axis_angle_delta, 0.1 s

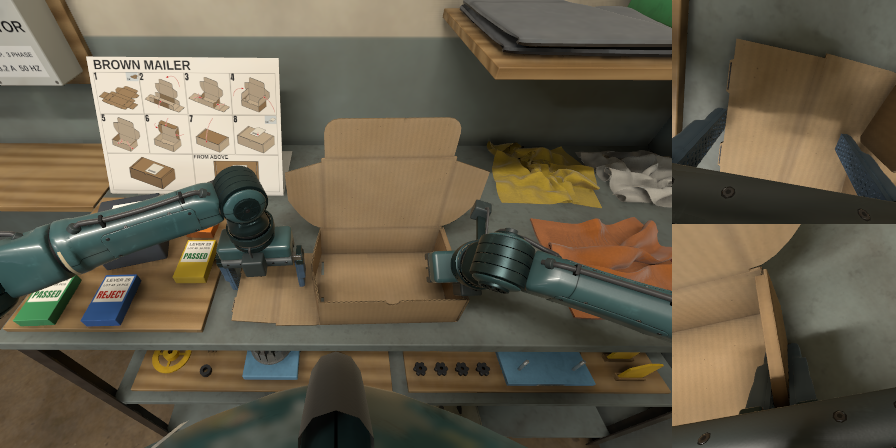R 469 -200 25, 56 1 -83, 4 -100 1, 9. L 445 124 24, 3 -3 -100, 4 -100 3, 110. Base. Head 0 46. Camera 108 2 514, 70 0 -72, 0 -100 0

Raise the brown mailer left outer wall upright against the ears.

right position: -0.1 0.3 -1.0; rotation: 0.50 -0.56 0.67 1.1; gripper: 0.8
left position: 0.0 -1.5 1.9; rotation: -0.99 0.00 -0.17 3.1; gripper: 10.9
base: 0.0 0.0 0.0
head: 0.1 0.0
